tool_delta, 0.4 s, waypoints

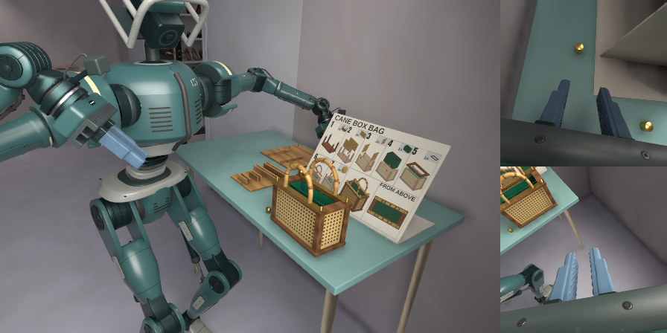R -186 203 497, 70 71 7, 12 -1 -99, 17. L 370 449 1213, 30 73 -61, -89 0 -45, 35. Base. Camera 1321, 1 40 92, 100 -2 0

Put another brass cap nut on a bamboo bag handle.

R500500500 L554484599500500500500 B500500500
